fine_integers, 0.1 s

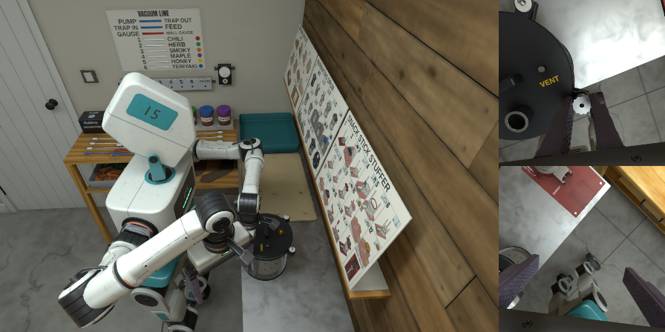R 359 -338 1295, 0 0 -100, -72 -70 0, 128. L 385 -99 1058, 0 0 -100, -5 -100 0, 25. Base. Camera 481 -702 1997, -11 75 -66, 99 15 -1
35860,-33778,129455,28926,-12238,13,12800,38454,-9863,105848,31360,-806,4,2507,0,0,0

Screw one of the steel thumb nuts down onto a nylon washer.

35910,-33766,129455,28923,-12236,8,12800,38449,-9853,105556,30220,-8571,13,1893,7,-1,2
